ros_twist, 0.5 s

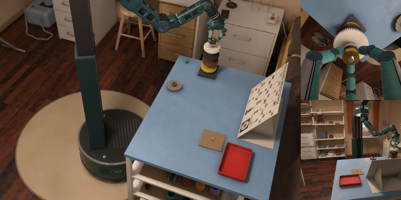R 636 11 255, 0 0 -100, -97 23 0, 36, tips 0 -25 153, 24 14 153, -23 13 153. Base. Camera 2 -1736 1545, 10 70 -70, 99 -14 1

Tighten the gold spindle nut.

twist: {linear: {x: -0.001, y: 0.000, z: 0.000}, angular: {x: 0.01, y: 0.00, z: -1.44}}
gripper: {position: 0.016}
thumb: {thumb_x: 0.000, thumb_y: 0.020, thumb_z: -0.013}
index: {index_x: -0.024, index_y: -0.013, index_z: -0.016}
middle: {middle_x: 0.026, middle_y: -0.015, middle_z: -0.018}
cmd_vel: {linear: {x: 0.000, y: 0.000}, angular: {z: 0.000}}
